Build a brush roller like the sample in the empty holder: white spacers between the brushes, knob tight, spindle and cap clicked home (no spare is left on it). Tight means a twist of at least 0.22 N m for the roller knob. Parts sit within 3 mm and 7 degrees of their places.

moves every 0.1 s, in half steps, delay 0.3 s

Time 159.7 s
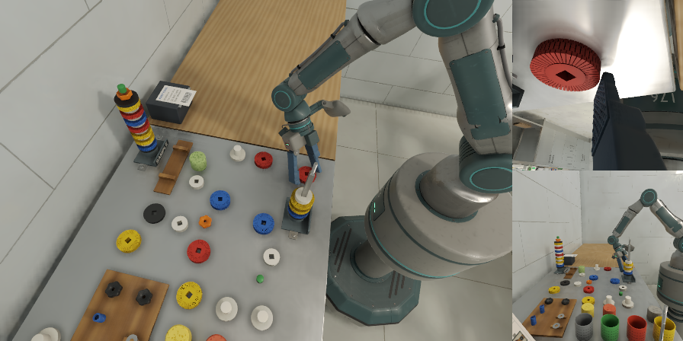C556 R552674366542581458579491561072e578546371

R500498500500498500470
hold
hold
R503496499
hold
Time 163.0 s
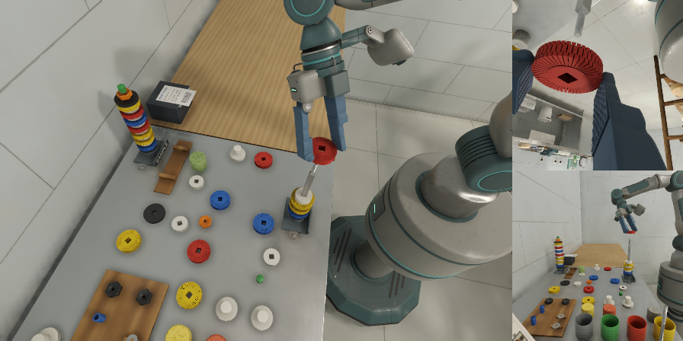C556 R540601331532581451590490543056e611525349

R502540501
R502542501
R502538501
R502536501
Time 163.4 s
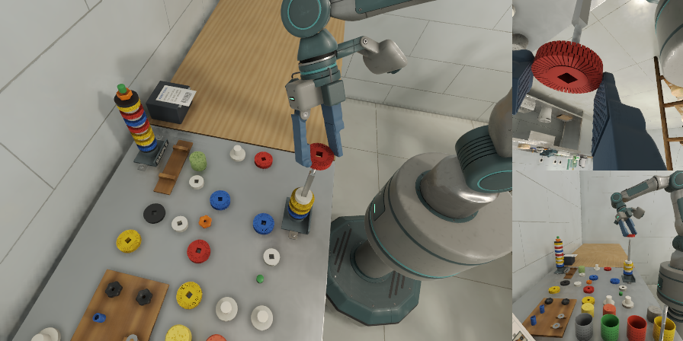C556 R540608332532581451590490543056e609526350

R504532501
R504526499
R502520501
R502518501
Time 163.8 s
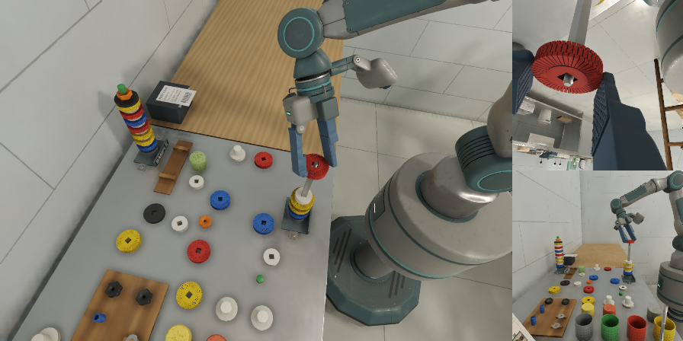C556 R541617332532581451590490543056e606527350

R502520501
R502530501
R502542501
R502558501
